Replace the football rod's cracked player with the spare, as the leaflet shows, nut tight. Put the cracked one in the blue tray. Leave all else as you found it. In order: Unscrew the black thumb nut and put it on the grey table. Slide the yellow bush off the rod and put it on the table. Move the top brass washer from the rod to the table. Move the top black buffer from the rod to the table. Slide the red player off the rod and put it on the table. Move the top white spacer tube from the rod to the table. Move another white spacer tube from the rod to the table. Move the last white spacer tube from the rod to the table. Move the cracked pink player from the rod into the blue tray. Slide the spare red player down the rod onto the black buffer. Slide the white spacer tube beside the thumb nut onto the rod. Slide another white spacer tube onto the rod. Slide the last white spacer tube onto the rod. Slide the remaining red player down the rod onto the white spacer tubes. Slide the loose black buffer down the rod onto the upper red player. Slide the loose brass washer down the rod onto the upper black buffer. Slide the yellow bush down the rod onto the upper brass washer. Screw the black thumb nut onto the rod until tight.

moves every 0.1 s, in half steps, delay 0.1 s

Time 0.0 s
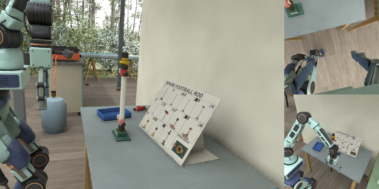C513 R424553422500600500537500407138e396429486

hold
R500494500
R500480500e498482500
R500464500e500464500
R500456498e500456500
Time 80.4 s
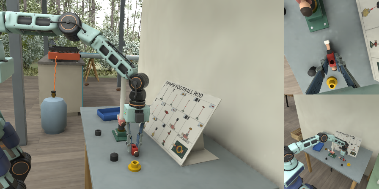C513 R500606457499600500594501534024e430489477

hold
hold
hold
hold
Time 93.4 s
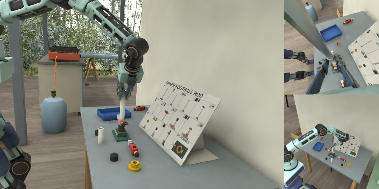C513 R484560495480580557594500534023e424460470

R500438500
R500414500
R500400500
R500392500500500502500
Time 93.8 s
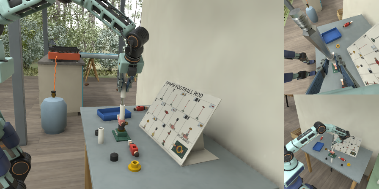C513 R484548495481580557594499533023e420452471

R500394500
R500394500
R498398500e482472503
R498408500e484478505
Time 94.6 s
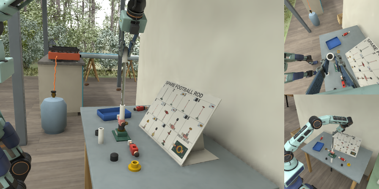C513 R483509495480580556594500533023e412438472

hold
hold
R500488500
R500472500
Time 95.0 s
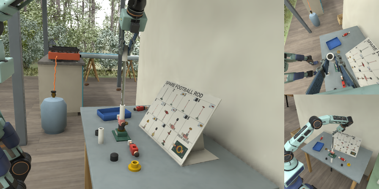C513 R483508495480580557594500533023e412438471

R500456500
R498454502
R489474509
R478502522
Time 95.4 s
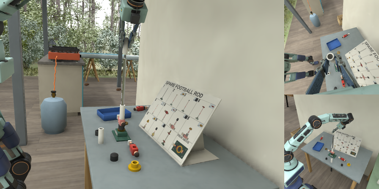C513 R483499495480580557594500533023e411437471

R463524539
R448542550
R440554555
R442562552
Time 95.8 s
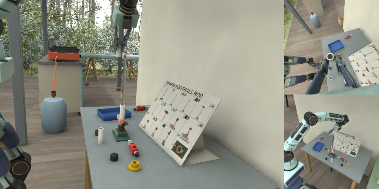C513 R474506504480580557594500533023e404429475

R445570548
R449576544e486488525
R451584538
R458586531
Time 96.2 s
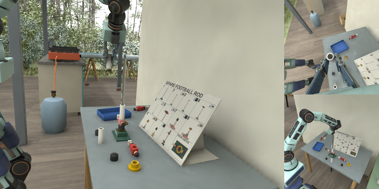C513 R461522514480580557594500533023e399424480

R464590523
R469594518
R473600512
R480600505e536538505
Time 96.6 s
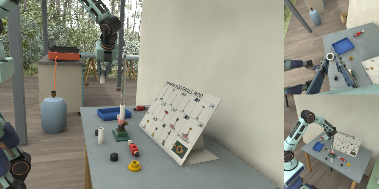C513 R454543520479580557594500534023e402427482

R486602499e542548503
R492602495e544554497
R495602490
R499600490
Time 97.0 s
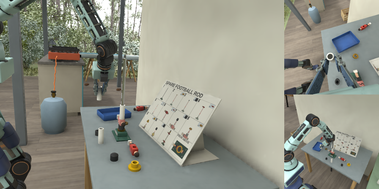C513 R451566519479579557594500534023e412438482

R503602488
R503600488
R503594490e534572493
R504582494
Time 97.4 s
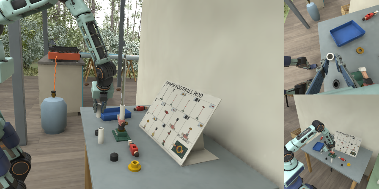C513 R451588517479579557594500534023e421454479

R502560498
R500538500
R500520498
R500510498
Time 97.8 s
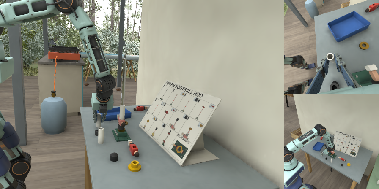C513 R451600516480580557594500534023e426465478

R500504500
hold
hold
R500502500500500500533
hold
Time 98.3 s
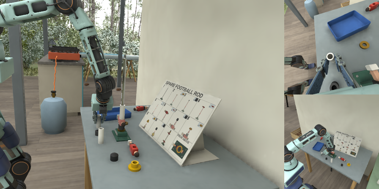C513 R451601516480580557594500533023e426466478

hold
hold
hold
hold
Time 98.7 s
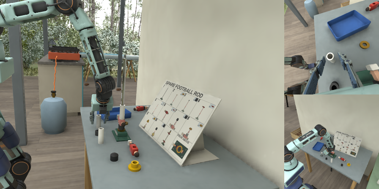C513 R451601516480580557594500533056e426466478

R502494496
R505484488
R508470475
R509460463
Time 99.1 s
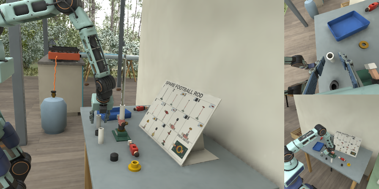C513 R452599515480580557594500533056e426465477

R514458445
R520464424e494488474
R531468409
R537470409
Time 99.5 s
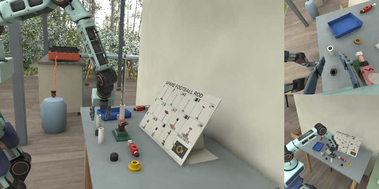C513 R455591503480580557594499533056e424460472

R548468414
R560464423
R572458442
R580450466
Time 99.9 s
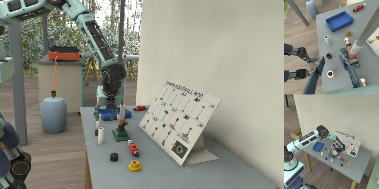C513 R466583484480580557594500533056e424462464

R578448496e511530507
R570446525
R551456542
R529472536
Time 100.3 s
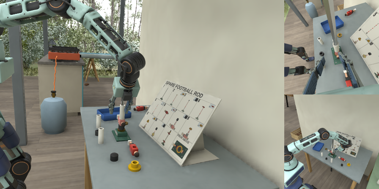C513 R483571482480580557594500534056e426469464

R514484521
R505494510
hold
hold
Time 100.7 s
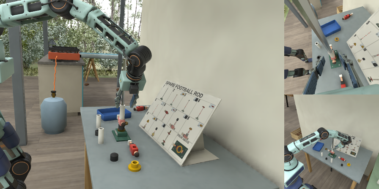C513 R486567487480580557594500533056e426469467

hold
R496508506
R495520514
R492536527
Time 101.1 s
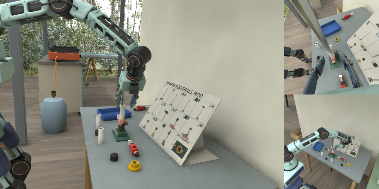C513 R486568488480580557594500533056e426469467

R488544531
R490538527
R493526517500500500460
R497516510500500500460
